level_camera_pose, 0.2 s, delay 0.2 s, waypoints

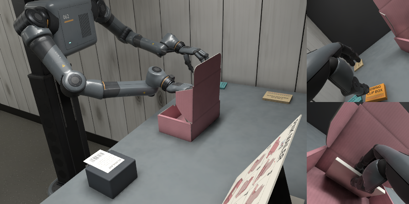R 132 540 1067, 42 85 -32, 67 -53 -53, 8, tips 17 29 123, 24 53 125, 6 53 125, -13 54 120. L 191 483 1389, 39 87 -30, -68 50 53, 62, tips 17 -8 123, 27 -86 125, 6 -86 124, -16 -86 121. Base. Camera 627, -4 43 90, 100 8 0
R533635517542585468567447447008t500500500i500500500m500500500r500500500 L548621597539587470432550553062t500500500i500500500m500500500r500500500 B500500500

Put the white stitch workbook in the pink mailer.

R532639518536589473570455445031t500491501i501515499m500514500r498513501 Lt500499500i500501500r500501500
